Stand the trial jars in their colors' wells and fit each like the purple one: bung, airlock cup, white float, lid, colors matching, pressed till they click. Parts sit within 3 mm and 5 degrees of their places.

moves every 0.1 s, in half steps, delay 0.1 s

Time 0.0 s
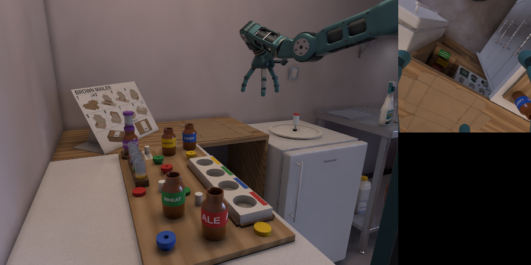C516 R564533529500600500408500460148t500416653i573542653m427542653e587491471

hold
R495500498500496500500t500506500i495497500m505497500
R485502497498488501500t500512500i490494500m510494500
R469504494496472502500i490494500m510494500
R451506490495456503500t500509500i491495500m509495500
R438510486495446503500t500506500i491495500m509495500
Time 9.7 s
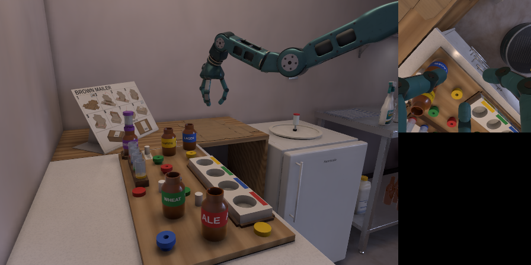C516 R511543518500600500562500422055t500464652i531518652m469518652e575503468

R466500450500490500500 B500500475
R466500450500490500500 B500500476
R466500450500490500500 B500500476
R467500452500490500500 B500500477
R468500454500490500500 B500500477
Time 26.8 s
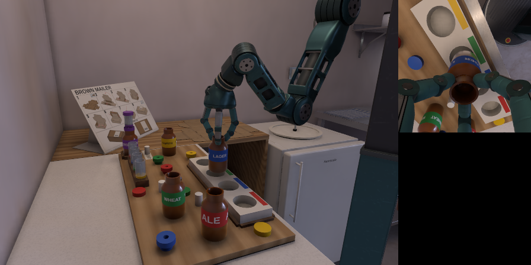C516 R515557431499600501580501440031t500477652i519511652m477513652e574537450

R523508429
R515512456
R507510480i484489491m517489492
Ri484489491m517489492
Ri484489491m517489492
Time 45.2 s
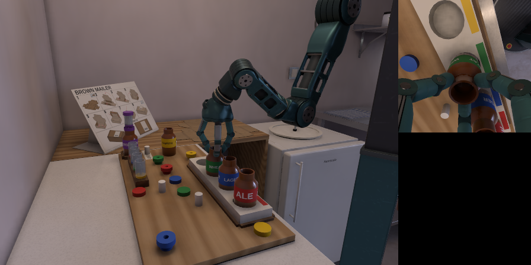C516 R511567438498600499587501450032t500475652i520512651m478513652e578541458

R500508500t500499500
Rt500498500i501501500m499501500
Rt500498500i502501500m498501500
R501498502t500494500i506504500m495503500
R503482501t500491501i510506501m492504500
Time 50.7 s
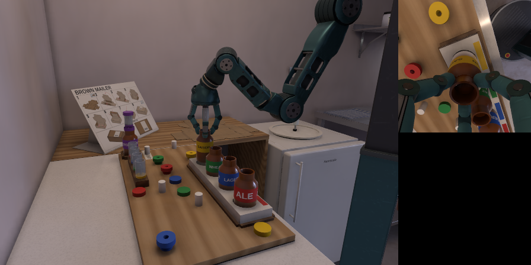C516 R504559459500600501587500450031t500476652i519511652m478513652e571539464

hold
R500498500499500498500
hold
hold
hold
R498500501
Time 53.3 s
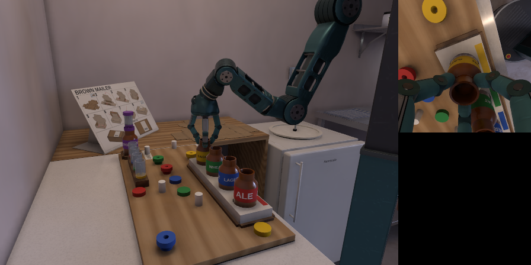C516 R503567460500600500587500450031t500477652i519511652m478513652e574541465

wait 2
Rt500512495i485492493m515490493
R500502500t500505499i494497498m506496498
Rt500499500i501500500m499500500
Rt500499500
Rt500498500i501501500m499501500
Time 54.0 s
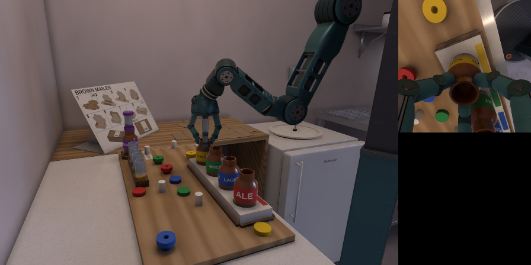C516 R503567459500600500587500450034t500475653i521512652m476514652e574541465

R500500500t500498500i502501500m498501500
R501486502t500495500i505503500m496502500
R501468502t500490500i510506500m490506500
R502456504t500490500m492505500
R502454508500498500500i507504500m495503500
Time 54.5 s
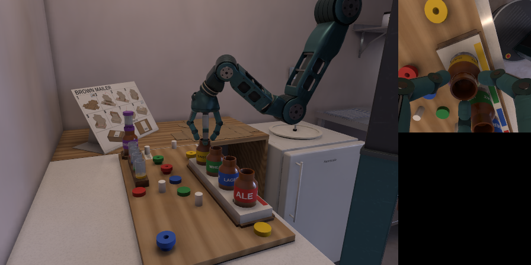C516 R504562460500600500587500450053t500465653i529517652m468518653e572540465

R489466522500496500500
R473484538500494500500
R457506560
R451526574500498500500
R459550579
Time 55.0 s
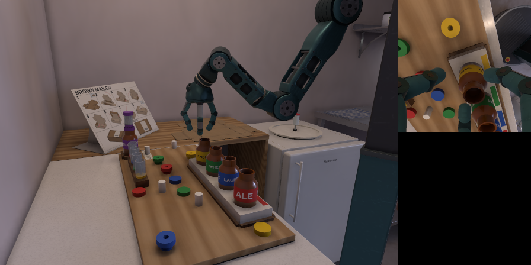C516 R495561473501600500588500453058t500463653i532519652m467519653e567538469

R470568575500504500500
R482582560501506502500
R491588541499506503500
R496578522
R499556510
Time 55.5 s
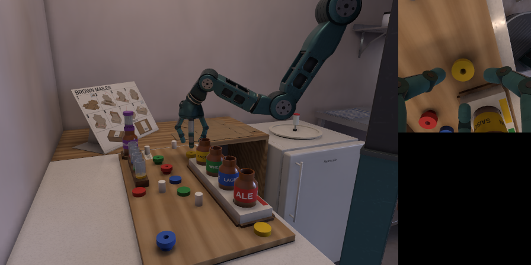C516 R491579485500600500587499450059t500463653i532519652m467519653e570539475

R501530502
hold
hold
R500500500
R500502500t500504500i498499500m503498500
R498512501t500506500i496498500m505497500
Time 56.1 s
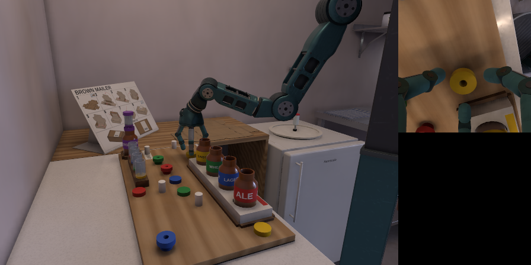C516 R491583485500600500587500450058t500463653i532519652m467519653e571540475

R496522502t500506500
R498524501t500506500i496498500m505497500
R500516500t500506500i496498500m505497500
R500508500t500506500i496498500m505497500
Rt500506500i496498500m505497500
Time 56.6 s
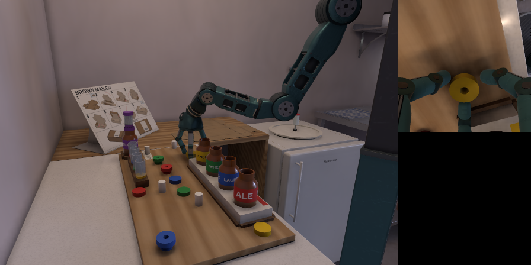C516 R491587485500600500587500450043t500472653i527516652m474515653e571540475

Rt500506500i496498500m505497500
Rt500501499i496498500m500500499
Ri496498500m500500499
Rt500504499i499499500m503498499
Rt500516494i486492493m518489492
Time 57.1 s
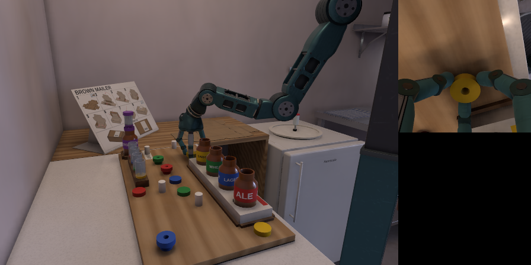C516 R491588486500600500587500450037t500475653i523513653m475514653e571540475

R500498500t500525489i475485485m529483484
R502486499t500525487i473484483m530482482
R501466497t500524488i474485484m529483483
R504440491500504500500
R509418484500506500500i474485485m529483483
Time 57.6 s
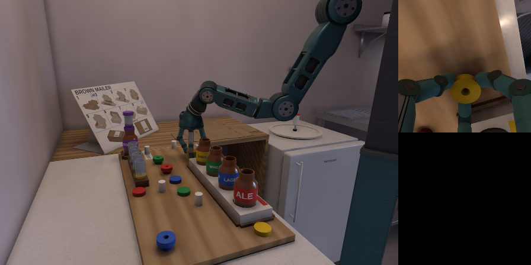C516 R491581485500600500586500449032t500478652i521512651m477513652e571540475

R514406472500508500500t500525487i472484483m531482481
R520404457502508499500t500528485i469482480m534480478
R525412441501504497500t500530482i466481476m537478474
R529426428499498498500t500532481i465480474m538478472
R536454419499494498500
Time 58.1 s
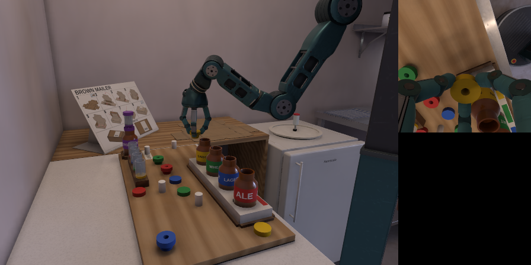C516 R496560475499600500584501445032t500478652i521512651m478513652e566537469

R538480423499492498500t500531482i465480475
R532504442499492498500
R520514466t500526486i470483481m532481479
R510514485t500523489i474486485m528483483
Rm529483483
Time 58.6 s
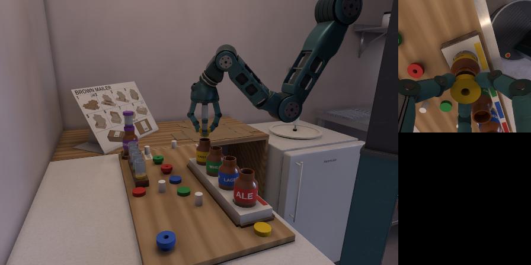C516 R503558460500600500586500450032t500478652i521512651m478513652e570539464

hold
R498500501
hold
R496502497
R496504497
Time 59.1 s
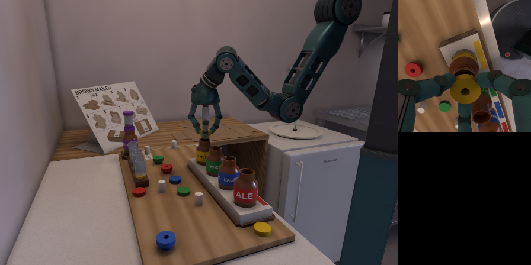C516 R503558460500600500586500450032t500477652i521512651m478513652e570539464

R496506497
R497510499
R500512500
R503512501
R500512500
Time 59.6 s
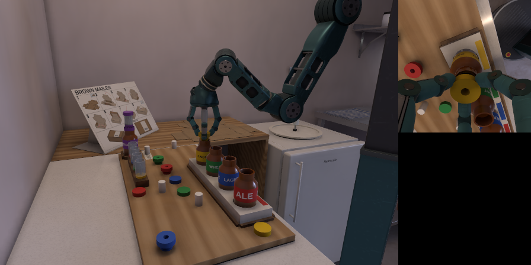C516 R503560459500600500586500450032t500477652i521512651m478513652e571539464

R500512500
R500510500
R500510500
R500512500
R500514500t500525487i472485483m530481481
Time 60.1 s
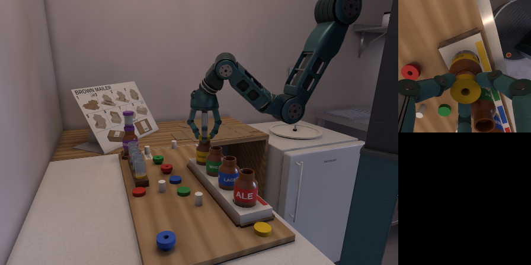C516 R503563459500600500586500450032t500478652i521512651m478513652e572540465

R500518500t500528485i469483480m533479478
R500524500t500530483i466481477m536478475
R500526500t500532482i465480475m537477473
R500530500
R500534500
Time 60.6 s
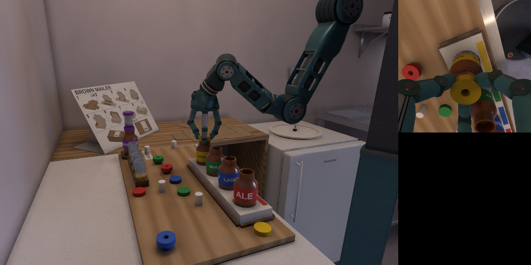C516 R503563459498600500586501450032t500478652i521512651m478513652e573540465

R500538500
R493502499499500498500
hold
hold
hold
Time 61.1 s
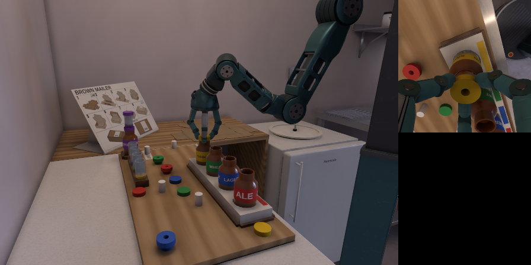C516 R502563459499600499586501450032t500478652i521512651m478513652e572540465

hold
hold
Rt500519491i479488489m523487488
R496504500t500502499i498499499m503498499
Rt500499500i501500500m499500500
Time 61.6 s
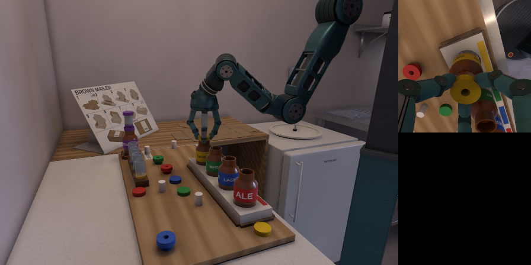C516 R502563459499600499586501450033t500477652i522513651m477513652e572540465

Rt500498500i501500500
Rt500498500i501500500m499501500
R500502500t500498500i501501500m499501500
R500486500t500491500i506503501m494503500
R500470500501500502500t500492500i507504501
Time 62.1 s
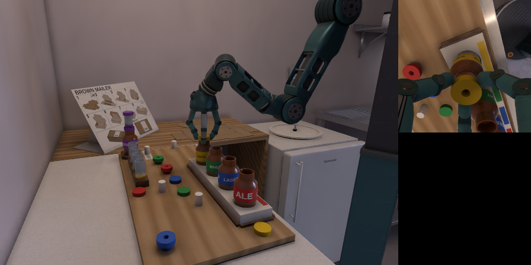C516 R502563459499600499586501450039t500474652i525514651m475514652e572540465

R495460496502496504500i508505501m496502500
R487460489505490504500i503502500m499500500
R462468473505486504500i499499500
R438480456503482505500
R420494445503480505500
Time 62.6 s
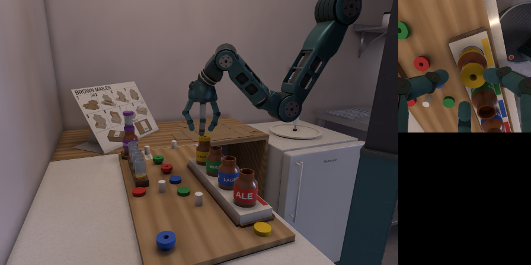C516 R497554455496600502590505456052t500467652i531518652m471517652e565536461

R411504441503480505500
R407512441502484504500
R407518446500488504500
R406526448501494506500
R409534454501500506500
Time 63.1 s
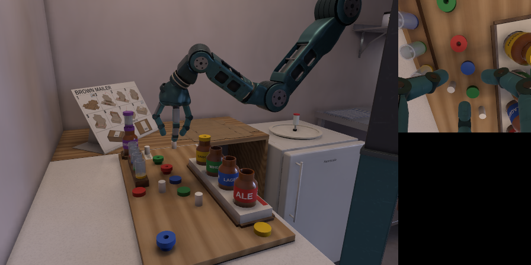C516 R474557441492600503595508470050t500467652i529517652m471517652e551524454

R418540462501504506500
R430544472501508506500
R447542481501508506500
R466536487500506504500
R483526493499504503500
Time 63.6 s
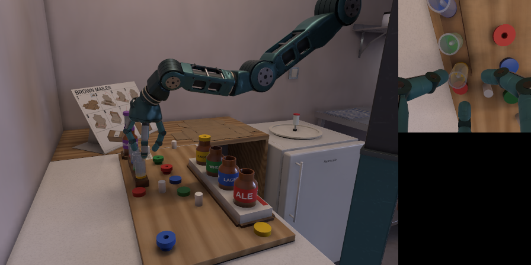C516 R455567433489599505593512466050t500467652i529517652m471517652e539508448

hold
hold
hold
R500502500
R500514500t500505500i496498500m504498500
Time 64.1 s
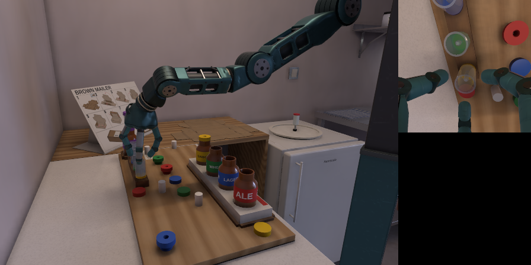C516 R454569432489599505593512464050t500467652i529517652m471517652e538506447

R501524502
R501524502t500505500m504498500
R501516502t500505500i496498500m504498500
R500508500t500505500m504498500
Rt500505500i497498500m504498500
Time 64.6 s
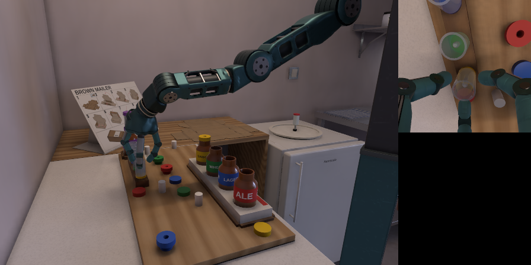C516 R454574433489599505593512464039t500474652i525514652m476514652e537504447

Rt500505500i496498500m504498500
R500500500t500505500m504498500
Rt500502500i496498500m504498500
Rt500499500i496498500m499500500
hold
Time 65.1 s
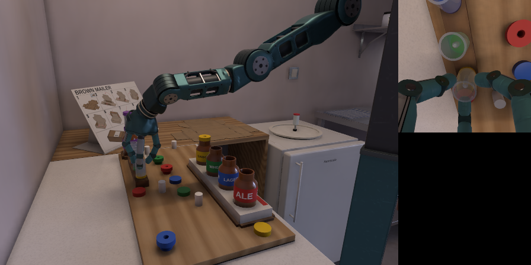C516 R454574433488599505593513464029t500478653i519511652m479512653e537504447

R500498500i496498500
R500482500t500507498i494497498m508495497
R501462502t500515494i485491492m519489492
R506434503t500518492i481489488m523487488
R516416509t500519491i478487486m524486486
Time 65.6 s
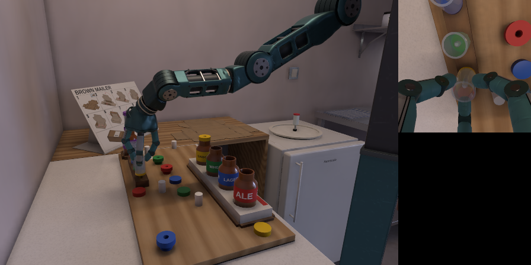C516 R454569433488599505593513464026t500479652i517510652m480512652e539508448

R538414520500502500500t500520490i477487485m525486485
R558426532500504500500t500523488i473485482m530483481
R576442541500506500500t500525486i471483479m532482478
R586454547501506497500
R591462551501504497500
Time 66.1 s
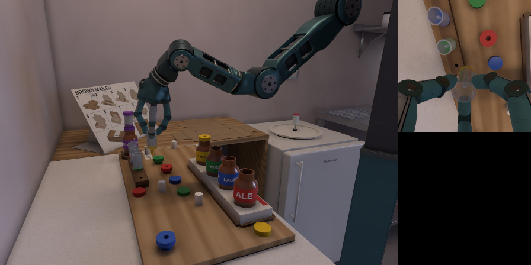C516 R470549441488599505591513461024t500480652i516510651m480511652e549522452

R590464554m532482478
R592466553
R592468553
R591480551501498497500
R584492546501494497500
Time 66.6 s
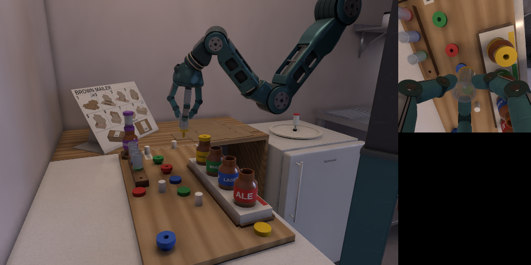C516 R491541453488599505591513461024t500480652i516510651m480511652e561533459

R565504536
R541512521502496499500
R517512511t500523487i473484481m530484480
R505506504t500517491i479488487m524488486
Rm524488486
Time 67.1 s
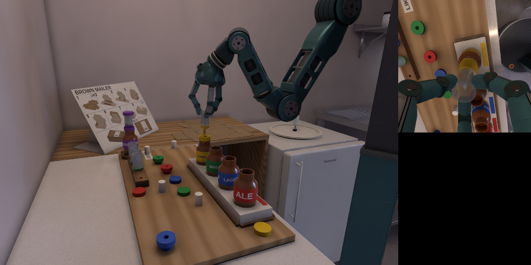C516 R504542459488599505593513465024t500480652i517510651m480511652e568537462

Rm524488486
Rm524488486
R501500497m524488486
R503502496m524488486
R501506497499500498500m525488486
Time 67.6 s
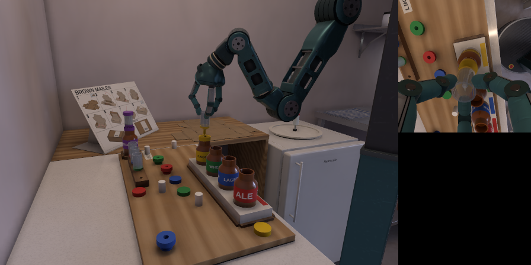C516 R504542459488599505593513464025t500480652i517510651m480511652e568537462

R498510501496500497500m525488486
R496512502496500497500m525488486
R496512502498500496500m525488486
R498510501498500496500m525488486
R498510501m525488486
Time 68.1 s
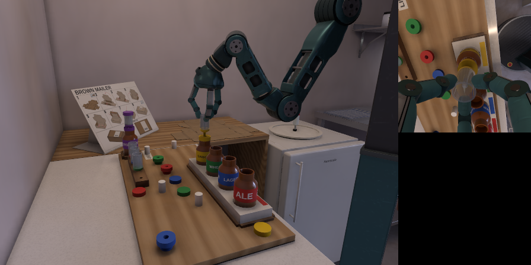C516 R503545459491600503593509464025t500480652i517510651m480511652e568538463

R501512502m525488486
R501512502m525488486
R500510500m525488486
R500510500m525488486
R500512500m525488486
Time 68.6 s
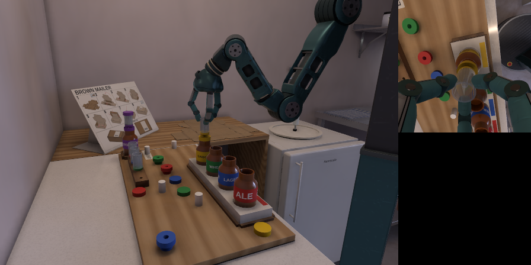C516 R503548459491600503593509464025t500480652i517510651m480511652e570539464

R500512500m525488486
R500512500t500519491i478487487m527488485
R500516500499500498500t500521489i475486484m529486482
R500520500t500524487i472484481m532484479
R499524498t500525487i471483480m533484478
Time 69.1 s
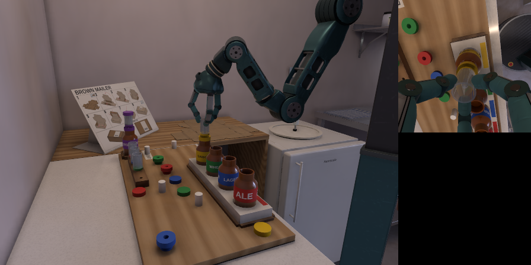C516 R503549459490600502593510464024t500480652i516509651m481511652e571539464

R499528498t500525486i471483479
R500532500
R496502500499500498500
R497500499501500497500
hold
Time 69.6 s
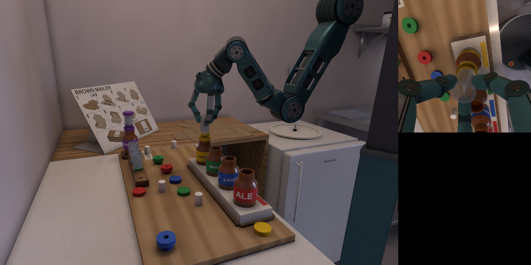C516 R503549459490599502593510464024t500480651i516509651m481511651e570539464

R500504500
hold
hold
hold
R497506499499500498500t500529482i466481473m536479472
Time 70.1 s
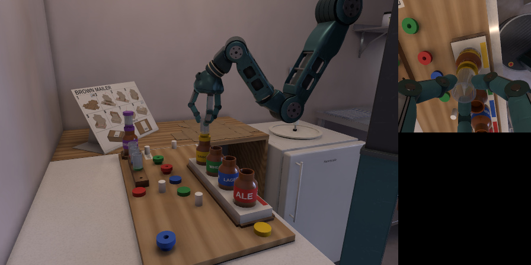C516 R503549459490599502593510464024t500480651i516509651m481511652e570539464

R500510500t500532480i463479469m540477468
R500514500501500497500t500533479i462478468m540477467
R500518500m540477466
R500524500i462478467
R500528500
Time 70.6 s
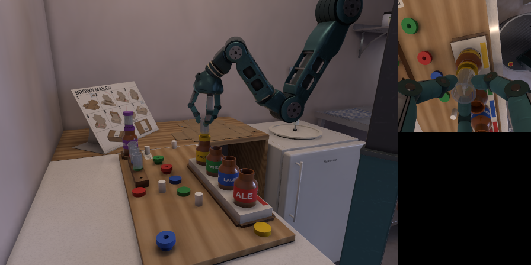C516 R503549459490599502593510464024t500481651i516509650m481511651e571539464

R500532500
R500536500
R500540500i463479468m540477467
R499542498
R491504500500500500500
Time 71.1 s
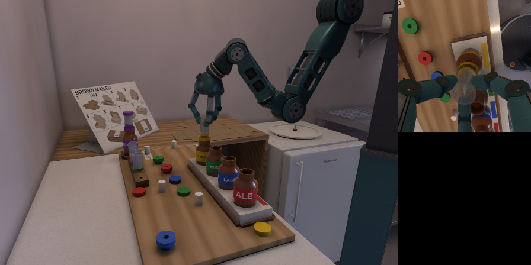C516 R503550459489599502593511464023t500481651i516509649m481511650e572539464

hold
hold
R499508498501500497500
hold
R500508500
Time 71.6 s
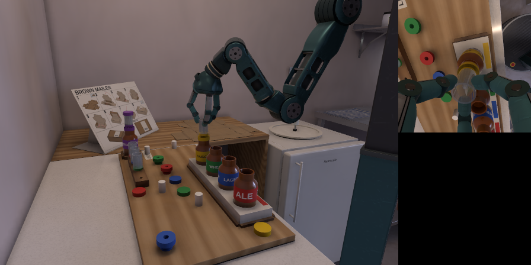C516 R503549459489599502593511464024t500481651i516509650m481511651e571539464

hold
Rt500529483i467481475m536479474
R497506499t500513494i484491492m517490492
Rt500499500i500500501m500500501
Rt500499500i501500500m499500500
